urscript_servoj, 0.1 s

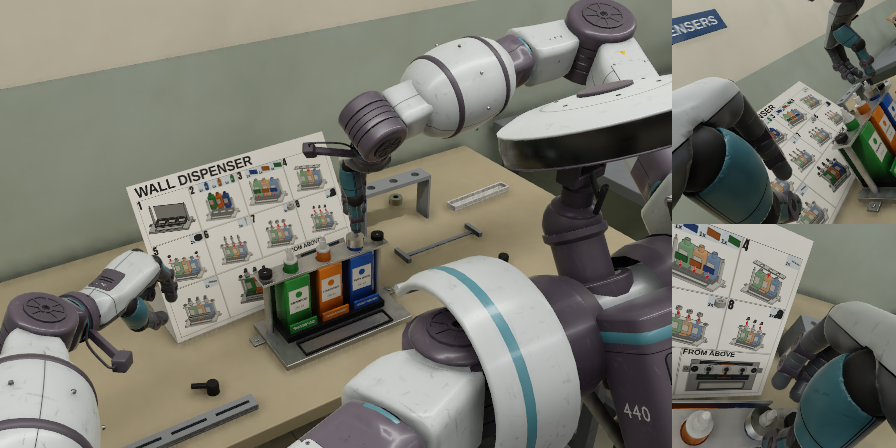R joints 147 20 -97 120 77 -100 121, 618 70 1010, 0 1 -100, 91 -41 0, 39, tips 21 28 154, 33 89 155, 9 86 154. L joints 120 116 -87 125 154 -38 -69, 504 451 1014, 42 -41 -81, -58 57 -58, 4, tips 21 -41 153, 24 -76 155, 8 -54 93. Torso joints 315. Base. Camera -383 575 1671, 77 -36 -52, -43 -90 -2
servoj([2.5615, 0.3490, -1.6918, 2.0872, 1.3446, -1.7448, 2.1098]) # right
rq_move(172) # right
set_thumb([0.021, 0.028, 0.154]) # right
set_index([0.033, 0.089, 0.155]) # right
set_middle([0.009, 0.086, 0.154]) # right
servoj([2.1021, 2.0178, -1.5118, 2.1792, 2.6937, -0.6667, -1.2091]) # left
rq_move(246) # left
set_thumb([0.021, -0.041, 0.153]) # left
set_index([0.024, -0.076, 0.155]) # left
set_middle([0.008, -0.054, 0.093]) # left
set_torso([0.315])
set_base([0.000, 0.000, 0.0000])

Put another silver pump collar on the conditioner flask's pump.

rq_move(117) # right
set_thumb([0.021, -0.003, 0.154]) # right
set_index([0.027, 0.120, 0.156]) # right
set_middle([0.008, 0.059, 0.118]) # right
set_index([0.023, -0.076, 0.155]) # left
